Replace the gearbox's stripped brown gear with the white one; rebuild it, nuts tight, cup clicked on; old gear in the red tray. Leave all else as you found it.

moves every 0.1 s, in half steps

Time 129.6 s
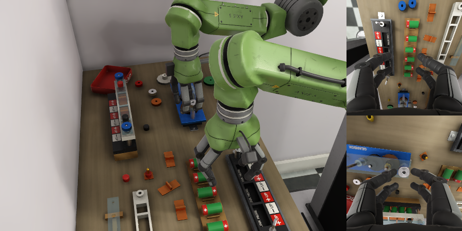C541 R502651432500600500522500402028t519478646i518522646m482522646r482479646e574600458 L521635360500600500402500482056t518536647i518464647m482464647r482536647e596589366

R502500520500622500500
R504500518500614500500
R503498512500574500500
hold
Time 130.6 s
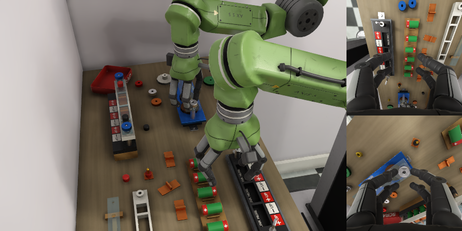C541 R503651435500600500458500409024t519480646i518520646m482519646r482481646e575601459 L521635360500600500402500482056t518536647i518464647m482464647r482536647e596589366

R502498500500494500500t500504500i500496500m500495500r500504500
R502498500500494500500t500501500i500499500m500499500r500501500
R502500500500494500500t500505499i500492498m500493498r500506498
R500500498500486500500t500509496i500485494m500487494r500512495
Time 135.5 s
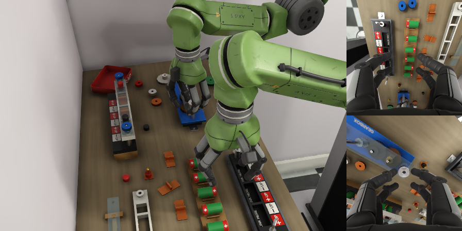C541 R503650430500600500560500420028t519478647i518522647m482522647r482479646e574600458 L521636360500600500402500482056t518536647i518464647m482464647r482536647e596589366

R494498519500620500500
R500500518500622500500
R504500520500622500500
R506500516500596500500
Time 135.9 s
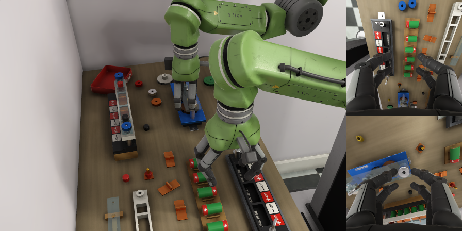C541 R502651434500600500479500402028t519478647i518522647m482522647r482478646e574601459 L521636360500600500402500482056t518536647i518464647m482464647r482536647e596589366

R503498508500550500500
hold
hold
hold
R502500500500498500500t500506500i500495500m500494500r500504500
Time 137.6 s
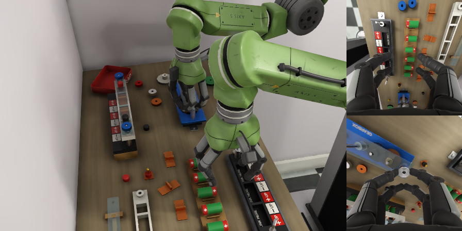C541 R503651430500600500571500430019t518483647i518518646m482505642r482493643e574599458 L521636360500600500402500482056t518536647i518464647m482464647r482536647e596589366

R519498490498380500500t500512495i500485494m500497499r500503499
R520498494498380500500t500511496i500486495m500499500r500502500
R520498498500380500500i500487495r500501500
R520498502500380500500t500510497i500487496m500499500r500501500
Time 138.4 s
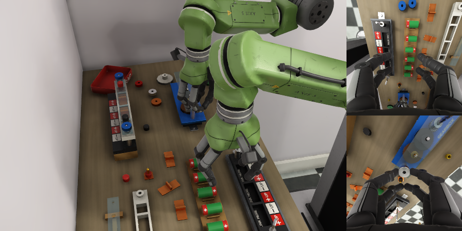C541 R510650430500600500561500579020t519483647i518519647m482507643r482491643e580597460 L521636360500600500402500482056t518536647i518464647m482464647r482536647e596589366

R510498517500380502500
R506498520500378502500t500508497i499490497m500499500r500501500
R502498520500378500500i499489496r500502499
R496498518500380500500i499490496m500499499r500501499
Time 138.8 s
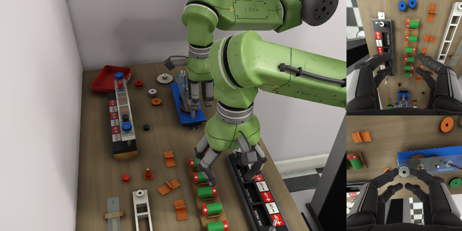C541 R511650434500600500480500598020t519482647i518519647m482508644r482489644e583595462 L521635360500600500402500482056t518536647i518464647m482464647r482536647e596589366

R494498517500388500500t500507498i499491497m500501500r500499500
R495498511500426500500i499492497
Rt500508497i499490497m500499500r500501500
Ri499489496
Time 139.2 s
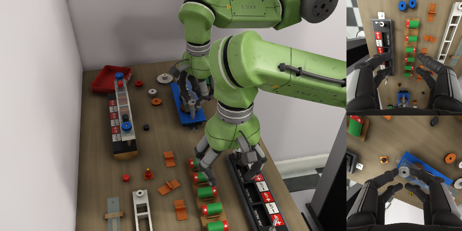C541 R510650436500600500433500574020t519482647i518518647m482508644r482489644e582593462 L521635360500600500402500482056t518536647i518464647m482464647r482536647e596589366

hold
Rt500506498i499492498m500500499
R502498500t500502499i500497499m500501500r500499500
R504498500500512500500t500499500i500501500
R505498493500552500500t500499500i500501500m500502501r500498500
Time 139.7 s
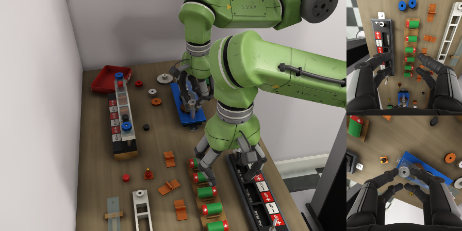C541 R510650436500600500435500576022t519481647i518519647m482507643r482490644e582593462 L521635360500600500402500482056t518536647i518464647m482464647r482536647e596589366

R509500487500592500500t500498500i500502500m500503501r500497500
R508500483500616500500t500498500i500503500m500504500r500496500
R504500482500622500500t500496500i500505500m500508501r500494501
R500498482500622500500i500502500m500510502r500493502
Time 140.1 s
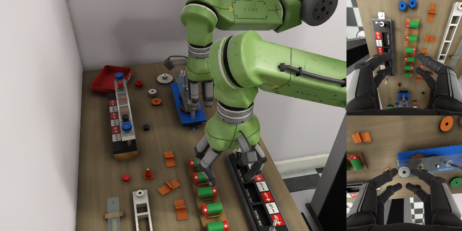C541 R511650433500600500503500600027t519479647i518522647m482512644r482486644e582595461 L521635360500600500402500482056t518536647i518464647m482464647r482536647e596589366

R496498482500622500500t500499499m500509502r500493502
R492500483500620500500m500507502
R488500485500620500500r500497501
R487500489500622500500r500498501
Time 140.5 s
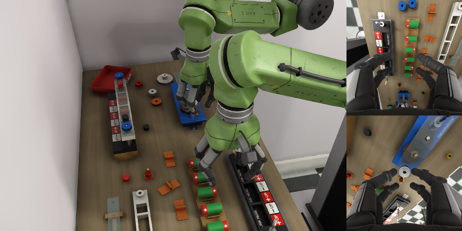C541 R509650429500600500577500564029t519478646i518523647m482521646r482479646e580597460 L521635360500600500402500482056t518536647i518464647m482464647r482536647e596589366

R485498493500622500500
R484498498500622500500
R482498502500622500500
R484500506500622500500
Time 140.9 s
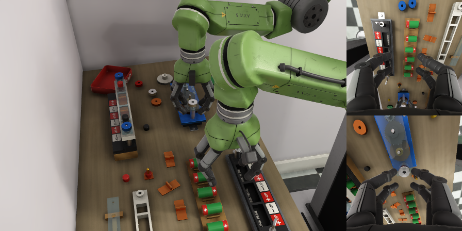C541 R506650429500600500599500483029t519478646i518523647m482522647r482478647e576598459 L521635360500600500402500482056t518536647i518464647m482464647r482536647e596589366

R485500510500620500500
R487500511500620500500
R489498515500622500500
R494498517500622500500
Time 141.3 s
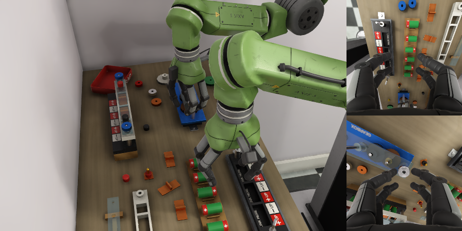C541 R503650431500600500551500414029t519478646i518523647m482522647r482478647e574599458 L521636360500600500402500482056t518536647i518464647m482464647r482536647e596589366

R498498518500622500500
R502500520500620500500
R504500518500612500500
R503500512500574500500
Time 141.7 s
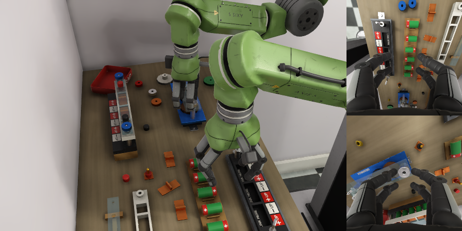C541 R502651434500600500471500404029t519478646i518523647m482522647r482478647e575601459 L521635360500600500402500482056t518536647i518464647m482464647r482536647e596589366

R502498504500530500500
hold
hold
R502500500500498500500t500502500i500496500m500497500r500503500
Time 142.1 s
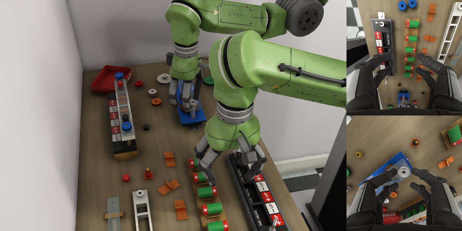C541 R502650435500600500458500409029t519478646i518523647m482522647r482478647e575601459 L521636360500600500402500482056t518536647i518464647m482464647r482536647e596589366

R502498500500496500500t500504500i500494500m500495500r500505500
R502498500500494500500t500504500i500494500m500495500r500505500
R502498500500494500500t500504500i500495500m500496500r500504500
R502500500500494500500t500502499i500495498m500496498r500504498
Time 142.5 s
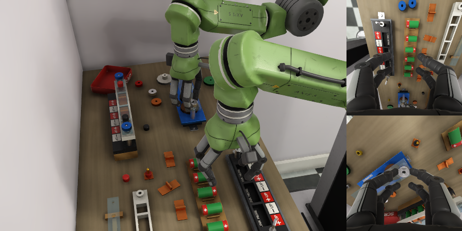C541 R502650435500600500462500408021t519481647i518518647m482516647r482483647e575601459 L521635360500600500402500482056t518536647i518464647m482464647r482536647e596589366

R502500498500486500500t500506497i500488495m500490496r500510496
R499500492500448500500t500511495i500482492m500485493r500515493
R499498486500408500500i500482492m500486494r500514494
R502498484500386500500t499512496i500482493
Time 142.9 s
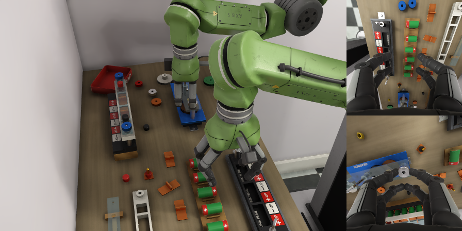C541 R502651433500600500505500400018t519482646i518516646m482506642r482494642e574600459 L521636360500600500402500482056t518536647i518464647m482464647r482536647e596589366

R506498483500382500500m500493498r500507498
R511498485500380502500
R513498485500380502500
R515498488500378500500
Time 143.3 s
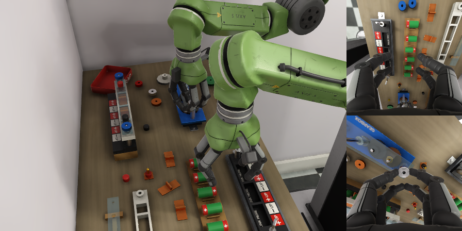C541 R504650430500600500578501437018t518483646i518516646m482506643r482494643e575599458 L521635360500600500402500482056t518536647i518464647m482464647r482536647e596589366

R517498490500378500500
R520498494498380500500
R520498498498380500500
R518498502500380500500
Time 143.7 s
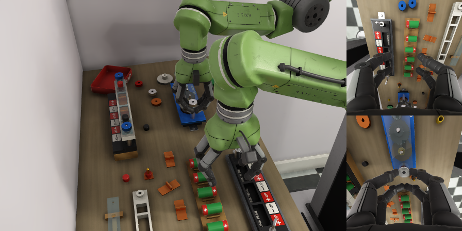C541 R508650429500600500598500517018t518483646i518517646m482506643r482494643e577598459 L521635360500600500402500482056t518536647i518464647m482464647r482536647e596589366

R519498506500380500500
R517498510500380500500
R515498513500380500500
R512498515500380502500
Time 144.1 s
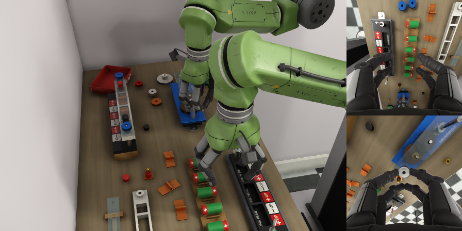C541 R511650431500600500552500585018t518483646i518517646m482506643r482494643e581597461 L521636360500600500402500482056t518536647i518464647m482464647r482536647e596589366

R510498517500378502500
R506498518500378500500
R502498518500380500500
R498498518500380500500
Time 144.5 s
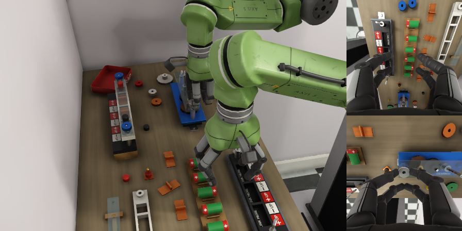C541 R511650435500600500470500595018t518483646i518517646m482506643r482494643e583594462 L521635360500600500402500482056t518536647i518464647m482464647r482536647e596589366

R495498515500388500500
R497498508500426500500
R500498504i499481493
R502498502500494500500t501511496i499481493
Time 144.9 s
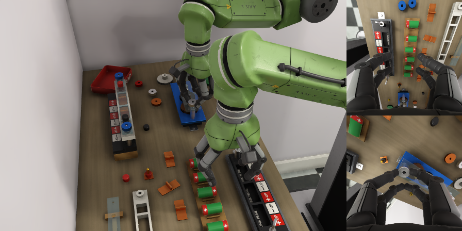C541 R510650436500600500433500574018t518483646i518517647m482506643r482494643e582593462 L521636360500600500402500482056t518536647i518464647m482464647r482536647e596589366

Ri499481493
R502498500i499481492
Rt500509497i499486495m500495498r500505498
R502498500500502502500t500503499i500495498m500498499r500502499
R504498498500512502500t500499500i500501500m500501500r500499500
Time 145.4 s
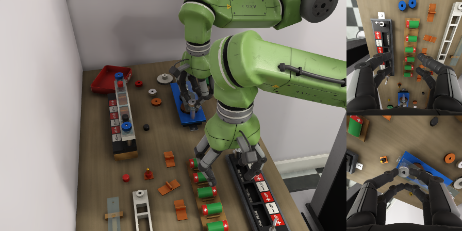C541 R510650436500600500433500575019t519482646i518517647m482506643r482493643e583593462 L521635360500600500402500482056t518536647i518464647m482464647r482536647e596589366

R507498491500552500500t500499500i500501500m500501500r500499500
R509498487500592500500t500498500i500501500m500502500r500498500
R506500483500616500500t500498500i500502500m500502500r500498500
R504500482500620500500t500496499i500503499m500504500r500496500
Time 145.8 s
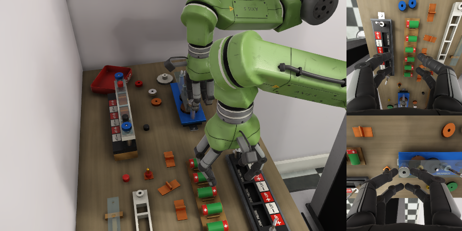C541 R511650433500600500491500600024t519480646i518520647m482509643r482491643e583594462 L521635360500600500402500482056t518536647i518464647m482464647r482536647e596589366

R500500482500622500500t500497499
R496500482500622500500t500499500i500502500m500507501r500493501
R492500485500620500500m500509502r500492502
R489498487500620500500m500509503r500492503
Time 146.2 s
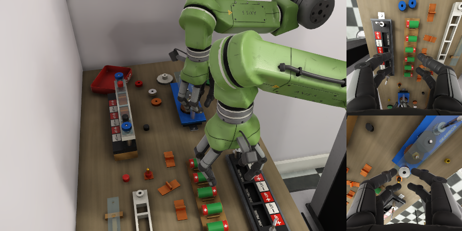C541 R510650430500600500569500572029t519478646i518523647m482516644r482484645e580596460 L521635360500600500402500482056t518536647i518464647m482464647r482536647e596589366

R487498489500622500500m500507502r500493502
R485498493500622500500
R484500498500620500500m500502501
R484500502500620500500
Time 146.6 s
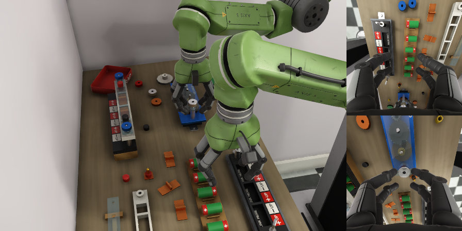C541 R506650429500600500600500495029t519478646i518523647m482522646r482478646e577598459 L521635360500600500402500482056t518536647i518464647m482464647r482536647e596589366

R484498504500622500500
R485498508500622500500
R487498511500620500500
R489500515500620500500
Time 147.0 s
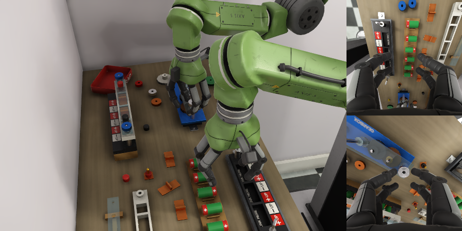C541 R503650430500600500561500421029t519478646i518523647m482522647r482478646e574599458 L521636360500600500402500482056t518536647i518464647m482464647r482536647e596589366

R494500517500620500500
R498500518500614500500
R499498512500574500500
R501498506502530500500
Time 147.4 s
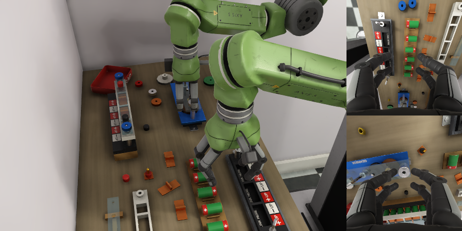C541 R502650433500600499502499400029t519478646i518523647m482522647r482478646e574600459 L521635360500600500402500482056t518536647i518464647m482464647r482536647e596589366

hold
hold
R502500500500498500500t499502501i500497500m500497500r500502501
R502498498498496500500t499504501i500494500m500495500r500504501
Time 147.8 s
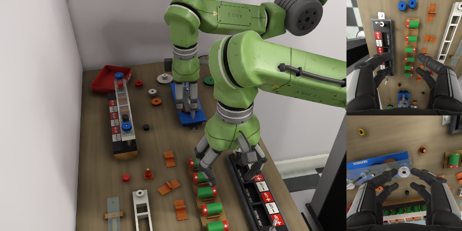C541 R502650433500600500502500400026t519479647i518521647m482521647r482479647e574600459 L521636360500600500402500482056t518536647i518464647m482464647r482536647e596589366

R502498498498494500500t500505500m500495500r500504500
R502498500500494500500t500505500i500495500m500495500r500505500
R502500500500494500500t500504498i500495498m500495498r500505498
R502500498500486500500t500508497i500488495m500490496r500511496
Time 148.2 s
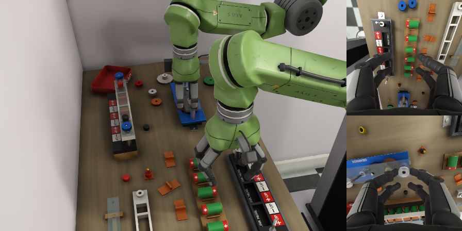C541 R502650433500600500506500400020t518482647i518518647m482514646r482485646e574600459 L521635360500600500402500482056t518536647i518464647m482464647r482536647e596589366

R505500491500448502500t500512495i500482492m500485493r500516493
R507498487500406502500
R511498485500380500500t500514495i500482493m500490496r500509496
R513498485500376500500m500493497
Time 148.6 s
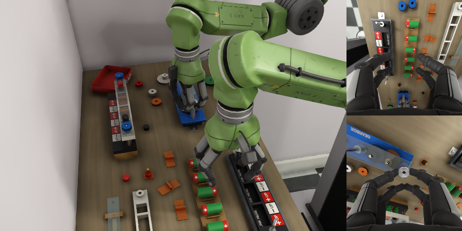C541 R503650430500600500566500425018t519483646i518517646m482506642r482494642e574599458 L521636360500600500402500482056t518536647i518464647m482464647r482536647e596589366

R517496488500376500500
R519496492500376500500
R520496496500374500500
R520496500498376500500
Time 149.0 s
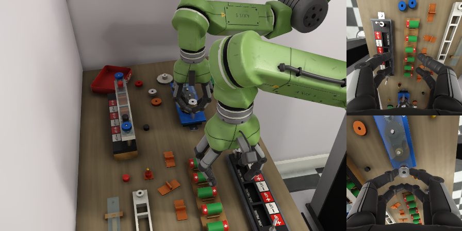C541 R507650428500600500600500503018t519483647i518517646m482506642r482494642e576598459 L521636360500600500402500482056t518536647i518464647m482464647r482536647e596589366

R520496504498376500500
R519496508500376502500
R517496512500376502500
R514496515500376500500
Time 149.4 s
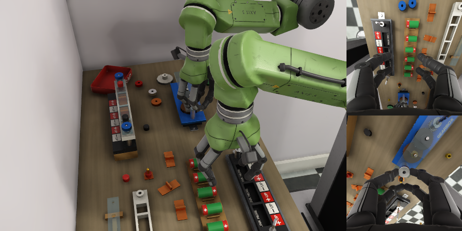C541 R510650430500600500562500579018t519483647i518517646m482506642r482494642e580597460 L521635360500600500402500482056t518536647i518464647m482464647r482536647e596589366

R512498517500374500500
R508498519500374500500
R504498520500376500500
R500498518500384500500
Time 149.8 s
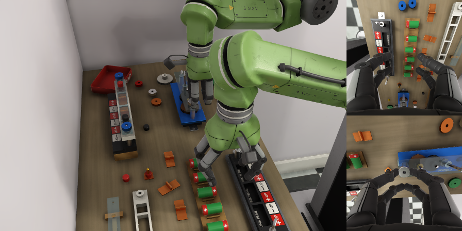C541 R511650434500600500479500598018t519483647i518517646m482506642r482494642e582594462 L521636360500600500402500482056t518536647i518464647m482464647r482536647e596589366

R499500512500424502500
hold
hold
R502498500500500500500
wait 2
